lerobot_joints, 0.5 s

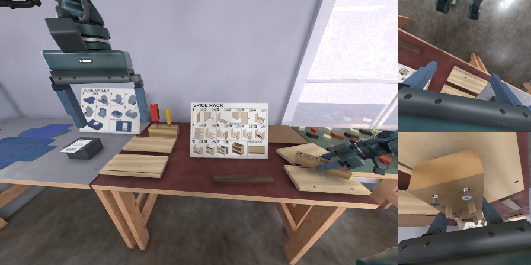R joints 58 77 -59 44 124 -80 -86, 452 -625 854, 44 44 -78, -71 70 -1, 60. L joints 143 26 -111 89 -44 97 -123, 402 109 1149, 0 0 -100, 0 100 0, 110. Torso joints 306. Base. Head -11 29. Camera 118 -17 1260, 86 -16 -49, -19 -98 0
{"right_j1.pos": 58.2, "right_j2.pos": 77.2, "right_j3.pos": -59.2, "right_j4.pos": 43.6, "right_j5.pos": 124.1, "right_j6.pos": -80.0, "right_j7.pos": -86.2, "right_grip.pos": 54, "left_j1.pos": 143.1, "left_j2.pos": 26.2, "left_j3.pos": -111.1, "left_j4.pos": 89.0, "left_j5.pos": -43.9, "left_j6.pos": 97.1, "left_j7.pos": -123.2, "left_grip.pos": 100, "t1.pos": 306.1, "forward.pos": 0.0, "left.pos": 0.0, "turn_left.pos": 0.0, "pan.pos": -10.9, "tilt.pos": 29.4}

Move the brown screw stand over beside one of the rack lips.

{"right_j1.pos": 58.4, "right_j2.pos": 76.1, "right_j3.pos": -58.7, "right_j4.pos": 49.1, "right_j5.pos": 122.4, "right_j6.pos": -80.1, "right_j7.pos": -84.7, "right_grip.pos": 45, "left_j1.pos": 143.1, "left_j2.pos": 26.3, "left_j3.pos": -111.1, "left_j4.pos": 89.1, "left_j5.pos": -43.9, "left_j6.pos": 97.1, "left_j7.pos": -123.2, "left_grip.pos": 100, "t1.pos": 306.1, "forward.pos": 0.0, "left.pos": 0.2, "turn_left.pos": 0.0, "pan.pos": -10.9, "tilt.pos": 29.4}
